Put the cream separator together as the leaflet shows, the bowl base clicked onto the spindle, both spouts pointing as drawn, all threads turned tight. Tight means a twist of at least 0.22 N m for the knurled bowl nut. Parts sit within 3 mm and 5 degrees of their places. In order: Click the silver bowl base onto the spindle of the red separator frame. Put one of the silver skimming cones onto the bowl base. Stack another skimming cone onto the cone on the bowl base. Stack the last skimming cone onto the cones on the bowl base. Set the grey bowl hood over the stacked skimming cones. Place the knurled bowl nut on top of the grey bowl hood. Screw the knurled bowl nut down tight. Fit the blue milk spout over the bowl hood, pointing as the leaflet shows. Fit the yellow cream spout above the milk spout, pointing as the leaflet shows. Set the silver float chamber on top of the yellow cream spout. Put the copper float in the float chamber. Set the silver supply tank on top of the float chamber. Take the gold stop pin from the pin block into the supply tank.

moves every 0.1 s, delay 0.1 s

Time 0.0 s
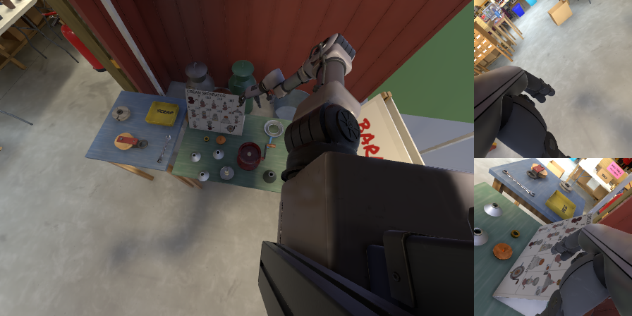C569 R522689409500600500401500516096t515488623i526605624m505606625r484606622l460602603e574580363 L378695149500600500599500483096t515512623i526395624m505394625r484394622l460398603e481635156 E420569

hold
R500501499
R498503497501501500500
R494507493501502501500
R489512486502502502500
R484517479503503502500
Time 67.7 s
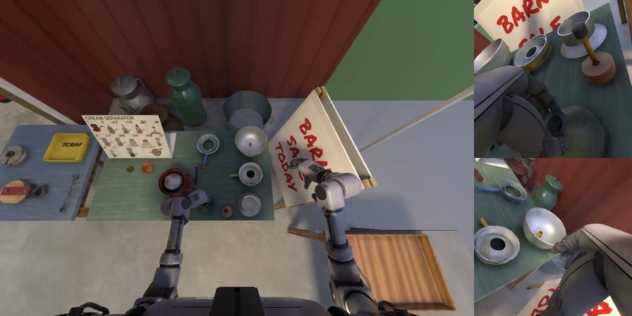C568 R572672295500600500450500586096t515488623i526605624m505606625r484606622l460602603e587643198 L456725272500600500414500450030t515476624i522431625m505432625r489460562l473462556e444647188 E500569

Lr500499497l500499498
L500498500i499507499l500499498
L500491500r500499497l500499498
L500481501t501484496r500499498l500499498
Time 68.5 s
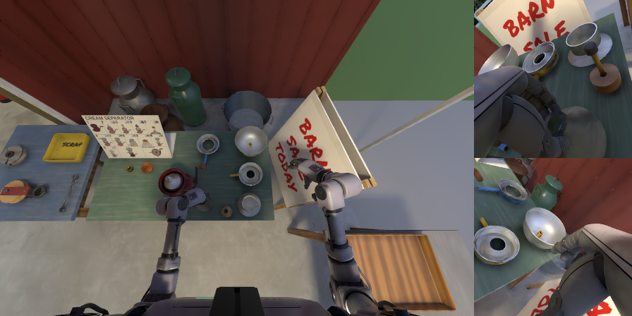C568 R572672295500600500450500586096t515488623i526605624m505606625r484606622l460602603e587643198 L455712272500600500415500448030t515476624i523430625m505432626r488458556l472460551e444646184 E500569

L484449507499497500500i499510497
L480451509499497500500
L474453511500497500500
L471455512500496500500
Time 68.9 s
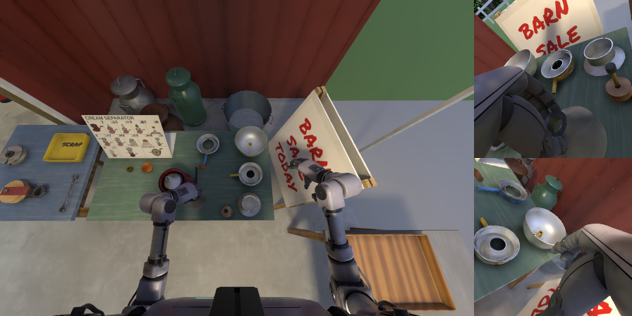C568 R572672295500600500450500586096t515488623i526605624m505606625r484606622l460602603e587643198 L449691274500600500417500444029t514476624i522431625m505432626r488457556l472460551e434645183 E500569

L468457513500496500500
L465458515500496500500
L464461517500497500500
L464464519500497499500
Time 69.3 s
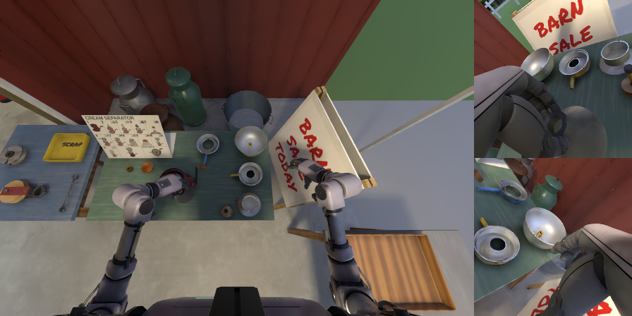C568 R572672295500600500450500586096t515488623i526605624m505606625r484606622l460602603e587643198 L436673280499600500421499439029t514476624i522431625m505432626r488457556l472460551e406636188 E500569

L466468522500496499500
L466474525500496500500
L471491528500496500500
L478510528500496500500
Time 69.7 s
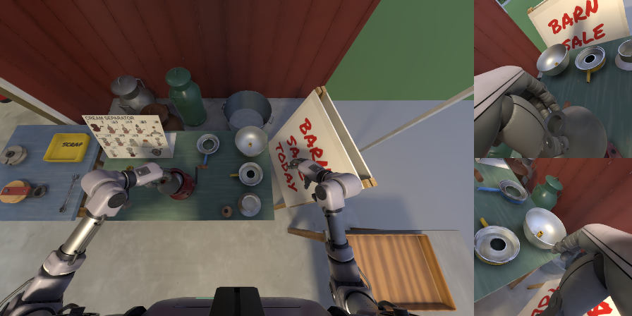C568 R572672295500600500450500586096t515488623i526605624m505606625r484606622l460602603e587643198 L422660288500600499424500435029t514476624i522431625m505432626r488457556l472460551e378614197 E500569

L488529520500496500500
L492541513500497500500
L495550506500497501500
L499549503501497501500
